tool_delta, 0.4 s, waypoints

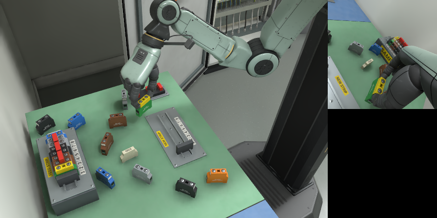R -62 658 681, -1 100 1, -63 0 -78, 22, tips 20 28 148, 20 84 150, 8 54 76, -13 52 68. Base. Camera 794, 0 72 70, 100 0 0

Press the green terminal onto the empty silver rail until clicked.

R587494507500500532485t502521495i503479495m500500500r500499500
